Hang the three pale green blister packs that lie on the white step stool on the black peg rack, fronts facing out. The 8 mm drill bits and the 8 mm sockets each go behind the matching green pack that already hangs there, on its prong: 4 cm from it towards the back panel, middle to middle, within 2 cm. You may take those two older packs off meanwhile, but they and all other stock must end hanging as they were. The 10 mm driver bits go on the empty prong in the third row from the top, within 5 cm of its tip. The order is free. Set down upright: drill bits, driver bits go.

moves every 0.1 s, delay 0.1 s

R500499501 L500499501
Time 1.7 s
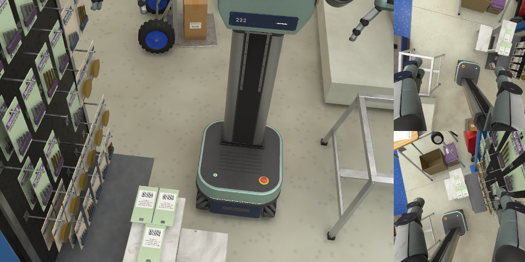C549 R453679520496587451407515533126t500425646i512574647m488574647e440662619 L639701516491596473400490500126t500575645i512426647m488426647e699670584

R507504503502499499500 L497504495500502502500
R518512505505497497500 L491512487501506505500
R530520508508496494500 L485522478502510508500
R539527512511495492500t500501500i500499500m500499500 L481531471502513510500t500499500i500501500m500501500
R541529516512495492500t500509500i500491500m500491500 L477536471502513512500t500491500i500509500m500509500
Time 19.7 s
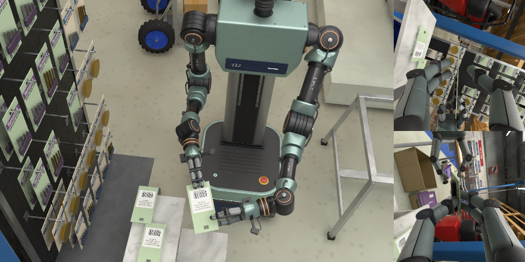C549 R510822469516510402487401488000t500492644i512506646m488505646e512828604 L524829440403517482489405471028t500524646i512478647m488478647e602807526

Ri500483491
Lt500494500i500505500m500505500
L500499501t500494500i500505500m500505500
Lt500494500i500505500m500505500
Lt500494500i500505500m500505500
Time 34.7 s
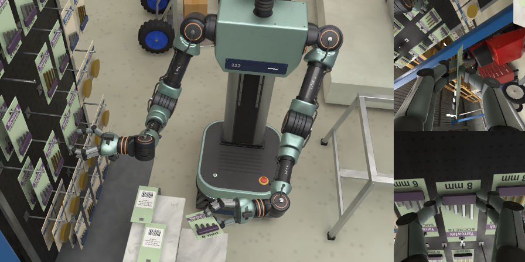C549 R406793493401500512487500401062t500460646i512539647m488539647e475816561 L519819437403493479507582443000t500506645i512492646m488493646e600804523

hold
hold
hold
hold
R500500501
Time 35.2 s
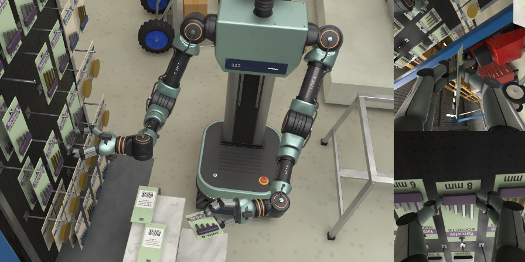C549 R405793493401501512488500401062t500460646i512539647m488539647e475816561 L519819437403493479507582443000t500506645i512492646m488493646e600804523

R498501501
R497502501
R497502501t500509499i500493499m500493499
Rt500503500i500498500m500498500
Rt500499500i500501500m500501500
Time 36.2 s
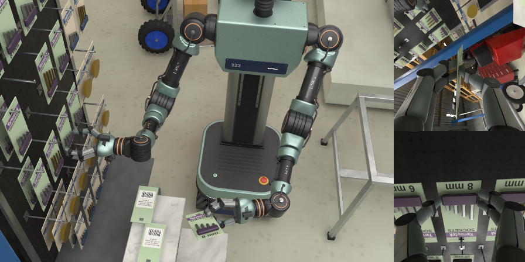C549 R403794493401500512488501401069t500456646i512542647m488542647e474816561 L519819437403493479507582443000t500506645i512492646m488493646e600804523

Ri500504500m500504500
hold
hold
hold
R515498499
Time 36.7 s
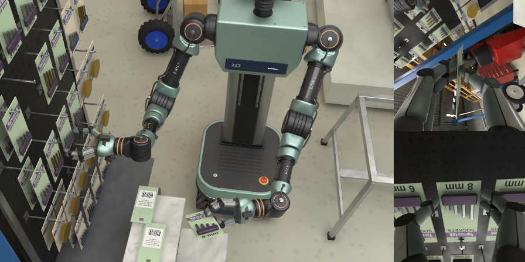C549 R403794493401500512488501401076t500453646i512546647m488546647e474816561 L519818437403493479507582443000t500506645i512492646m488493646e600804523

R529498496498500500500
R534499491493500496500
R530499488488500493500
R527500486485500491500
R525500484484500489500
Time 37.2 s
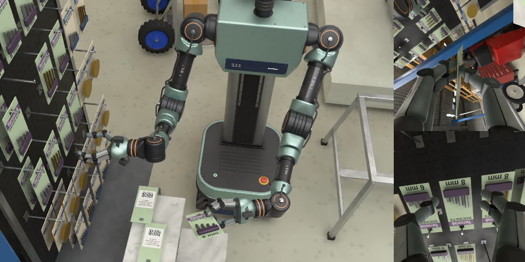C549 R417795488401509512487489401076t500453646i512546647m488546647e484818556 L519819437403493479507582443000t500506645i512492646m488493646e600804523

R524498483485501489500
R525496483485501489500
R527495483484500489500
R529494482484500489500
R530492482485501489500
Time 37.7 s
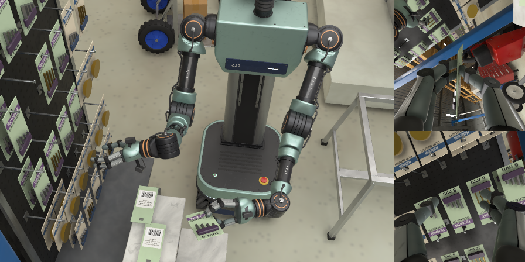C549 R431794479405532506482464408076t500453646i512546647m488546647e494814546 L519819437403493479507582443000t500506645i512492646m488493646e600804523

R532491481485501488500
R533490481485500487500
R534488481485500487500
R534487480485500488500
R533488480485499488500
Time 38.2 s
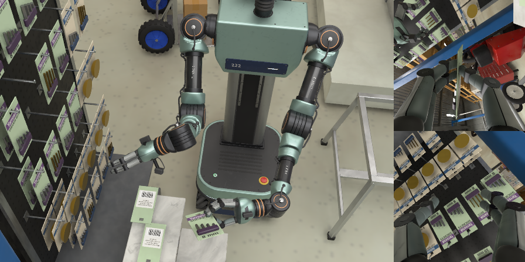C549 R450790466416554494469444423076t500453646i512546647m488546647e507804534 L519818437403493479507582443000t500506645i512492646m488493646e600804523

R533489480486499487500
R533490479486499486500
R532490479486499486500
R532491479487499486500 Li500518490
R531492479487499486500
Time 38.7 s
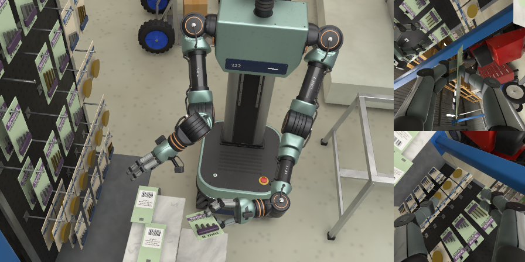C549 R466786455430568479457436436076t500453646i512546647m488546647e513798529 L519819437403493479507582443000t500506645i512492646m488493646e600804523

R532493478487499485500
R529494479489500485500
R529496478489500484500
R528498479490500484500
R527499480490500483500
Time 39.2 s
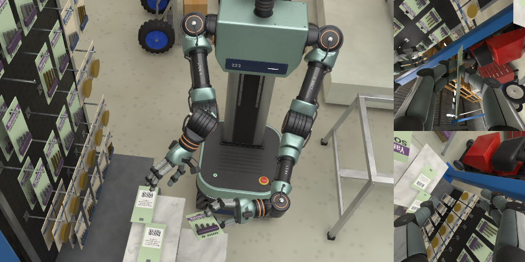C549 R483783443451579462439438450076t500453646i512546647m488546647e516791524 L519819437403493479507582443000t500506645i512492646m488493646e600804523

R525501481491501482500
R523503482492501482500
R522504483494502482500
R521505485495502481500
R521504487496503481500
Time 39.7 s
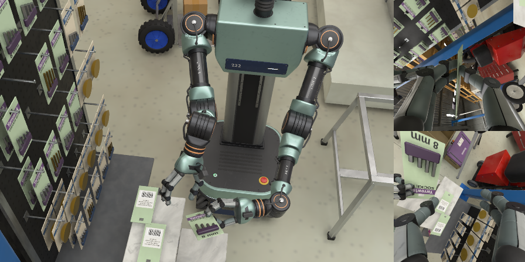C549 R498786431479585452418458461076t500453646i512546647m488546647e513786521 L519819437403493479507582444000t500506645i512492646m488493646e600804523

R519504489497503481500
R519503490497504481500
R519502491498504481500
R519500493499504482500
R518499495500504483500
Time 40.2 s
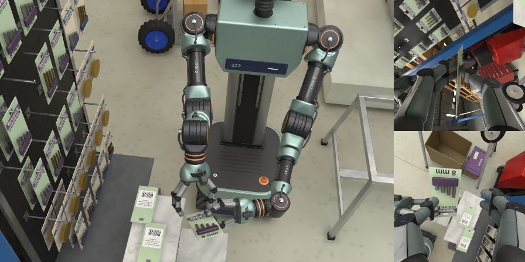C549 R508788425505586449406487469076t500453646i512546647m488546647e509784519 L519819437403493479507582443000t500506645i512492646m488493646e600804523

R514498496501503486500
R510498498501502489500
R505498500500501494500
hold
R501499501
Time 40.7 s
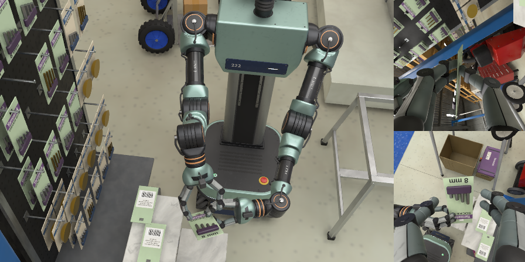C549 R513787424517585450404503472076t500453646i512546647m488546647e507783519 L519819437403493479507582443000t500506645i512492646m488493646e600804523

R501499501500500500500
R501501500
R503510497499500500500
R505520493498500500500
R505524490498500501500
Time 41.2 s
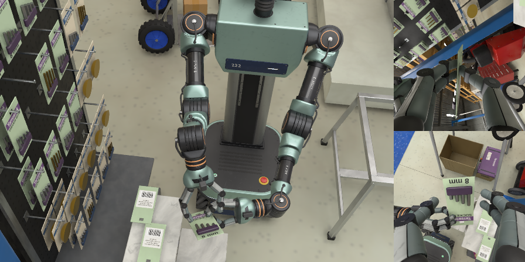C549 R514792422517584449404503472076t500453646i512546647m488546647e508785520 L519818437403493479507582443000t500506645i512492646m488493646e600804523

R505523489
R505520489499500500500
R504515491
R502508496
hold
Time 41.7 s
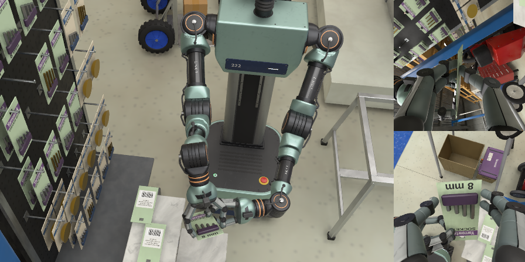C549 R516802416517584448404502472076t500453646i512546647m488546647e509785520 L519819437403493479507582444000t500506645i512492646m488493646e600804523

hold
hold
Rt500504500i500496500m500496500
Rt500505500i500495500m500495500
hold
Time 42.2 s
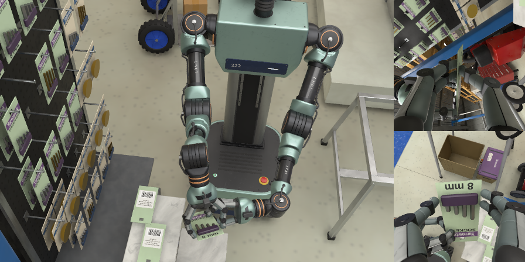C549 R516802416517583448404502472072t500455646i512544647m488544647e509785520 L519819437403493479507582444000t500506645i512492646m488493646e600804523

Rt500504500i500495500m500495500
Rt500504500i500495500m500495500
Rt500504500i500495500m500495500
Rt500501500i500500499m500499500
Rt500504500i500497500m500497500
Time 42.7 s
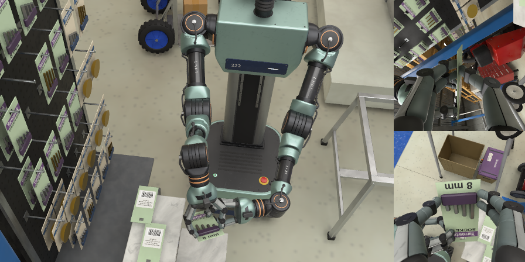C549 R516802416517583448404502472065t500458646i512540647m488541647e509785520 L519819437403493479507582444000t500506645i512492646m488493646e600804523

Rt500509499i500494500m500494500
Rt500512498i500491499m500491499
hold
Rt500512498i500490499m500490499
hold
